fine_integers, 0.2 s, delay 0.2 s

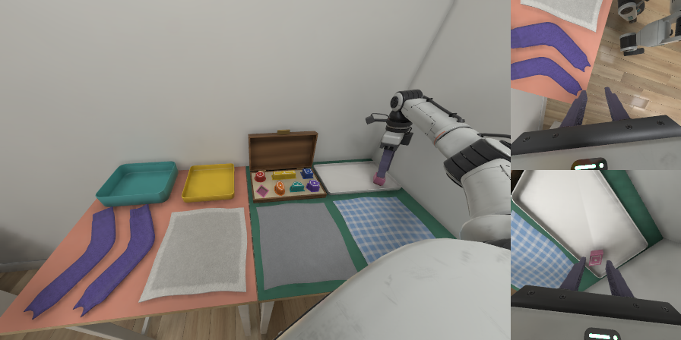R 326 -737 847, -17 -5 -98, 25 -97 0, 49. L 400 300 934, 0 0 -100, -100 0 0, 44. Base. Head -31 39. Camera 143 -44 1272, 66 -40 -64, -51 -86 0
32595,-73696,84730,30787,3972,-2729,4905,40001,30014,93425,22256,-22147,-20,4410,0,0,0,-5395,6891

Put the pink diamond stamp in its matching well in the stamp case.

32434,-73608,82547,30779,3952,-2727,4905,40006,30011,93423,22254,-22147,-20,4410,1,-7,3,-5394,6890
